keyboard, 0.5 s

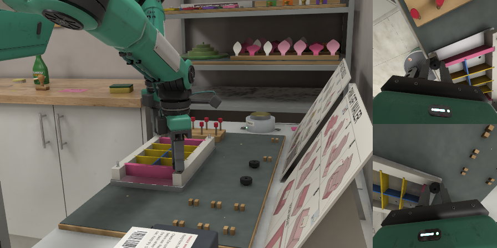R -32 332 913, 0 100 0, 21 0 -98, 26. L -96 333 1228, 1 100 0, 63 0 -78, 26. Base. Camera 1231, -1 25 97, 100 4 0

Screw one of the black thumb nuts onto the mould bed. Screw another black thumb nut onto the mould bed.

R> s1 e59 x26 L> i1 e60 x26
